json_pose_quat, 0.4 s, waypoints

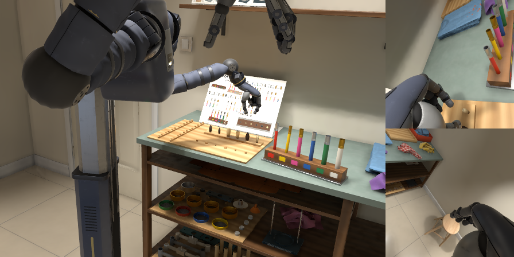R 315 -469 582, 0 0 -100, 100 0 0, 96, tips 15 -12 123, 21 106 124, 4 106 125, -13 107 122, -28 104 102. L 416 532 177, 0 0 -100, -99 -15 0, 13, tips 15 -27 125, 16 -66 125, 6 -44 74, -10 -40 66, -22 -39 60. Base. Camera 282 -1073 643, -7 94 -33, 100 9 3
{"right": {"position": [0.315, -0.469, 0.582], "rotation": [0.002, -0.708, -0.707, -0.001], "gripper": 0.096, "thumb": [0.015, -0.012, 0.123], "index": [0.021, 0.106, 0.124], "middle": [0.004, 0.106, 0.125], "ring": [-0.013, 0.107, 0.122], "little": [-0.028, 0.104, 0.102]}, "left": {"position": [0.416, 0.532, 0.177], "rotation": [0.001, 0.759, -0.651, 0.001], "gripper": 0.013, "thumb": [0.015, -0.027, 0.125], "index": [0.016, -0.066, 0.125], "middle": [0.006, -0.044, 0.074], "ring": [-0.010, -0.040, 0.066], "little": [-0.022, -0.039, 0.060]}, "base": [0.000, 0.000, 0.000]}

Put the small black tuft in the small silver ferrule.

{"right": {"position": [0.316, -0.469, 0.582]}, "left": {"position": [0.301, 0.632, 0.120], "rotation": [0.000, 0.783, -0.622, -0.001], "thumb": [0.015, -0.027, 0.124], "index": [0.015, -0.067, 0.125], "little": [-0.021, -0.039, 0.060]}}
